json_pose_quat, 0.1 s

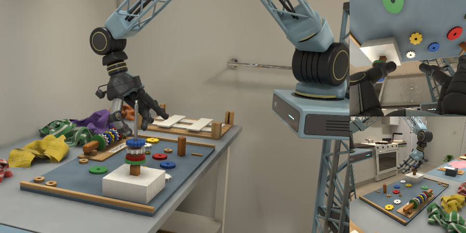R 621 113 935, -34 15 -93, -49 -87 4, 55, tips 0 -40 163, 30 124 158, 0 39 166, -30 124 158. Camera 495 1294 1243, 1 -98 -22, -100 -2 4
{"arm": {"position": [0.621, 0.113, 0.935], "rotation": [0.027, -0.950, 0.251, 0.185], "gripper": 0.055, "thumb": [0.000, -0.040, 0.163], "index": [0.030, 0.124, 0.158], "middle": [0.000, 0.039, 0.166], "ring": [-0.030, 0.124, 0.158]}}

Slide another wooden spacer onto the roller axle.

{"arm": {"position": [0.603, 0.065, 0.926], "rotation": [0.020, -0.942, 0.300, 0.151], "gripper": 0.056, "thumb": [0.000, -0.041, 0.164], "index": [0.030, 0.124, 0.157], "middle": [0.000, 0.038, 0.166]}}
